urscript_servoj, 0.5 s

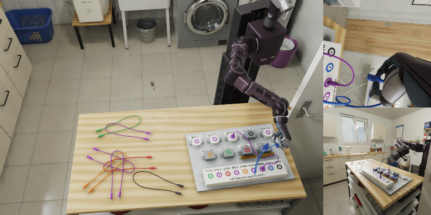R joints 110 43 -121 91 33 -60 37, 662 -288 197, 36 -71 -61, 92 37 13, 0, tips 14 30 90, 16 47 92, 6 37 53, -9 36 47, -18 35 43. Torso joints 673. Base. Camera 1149 -1002 1427, -58 18 -79, 33 94 -3
servoj([1.9193, 0.7451, -2.1114, 1.5893, 0.5828, -1.0518, 0.6444])
rq_move(255)
set_thumb([0.014, 0.030, 0.090])
set_index([0.016, 0.047, 0.092])
set_middle([0.006, 0.037, 0.053])
set_ring([-0.009, 0.036, 0.047])
set_little([-0.018, 0.035, 0.043])
set_torso([0.673])
set_base([0.000, 0.000, 0.0000])

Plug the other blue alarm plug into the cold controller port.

servoj([1.6967, 0.5309, -2.1481, 1.2581, 0.3590, -1.1531, 0.7894])
set_thumb([0.017, 0.044, 0.082])
set_index([0.019, 0.030, 0.080])
set_middle([0.006, 0.038, 0.053])
set_little([-0.018, 0.034, 0.044])
